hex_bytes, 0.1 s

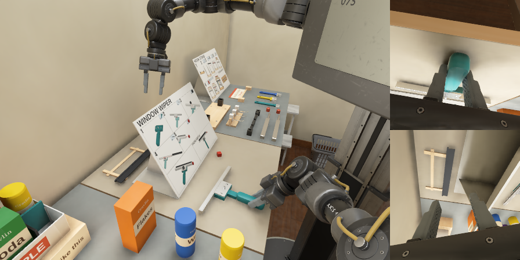R -154 313 821, -10 95 -29, 99 10 -1, 46. L 208 576 522, -49 83 28, -48 1 -88, 25. Base. Camera 594, 1 51 86, 100 -2 0

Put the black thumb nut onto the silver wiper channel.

8EB7F88B47E485E796942800800800800800800FCA800800800
